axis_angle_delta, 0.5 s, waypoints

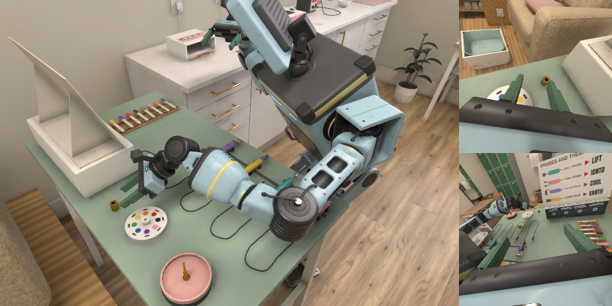R 303 -303 299, 73 62 -29, 64 -77 -5, 110. L 726 128 86, 79 -11 -60, -14 -99 1, 48. Base. Camera 667 742 685, -28 -72 -63, -93 37 0

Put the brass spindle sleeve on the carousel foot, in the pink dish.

right position: 0.0 0.0 0.0; rotation: 0.53 -0.54 0.65 0.1
left position: 1.6 -3.4 -1.4; rotation: -0.01 -0.12 -0.99 1.8
base: 0.0 0.0 0.0
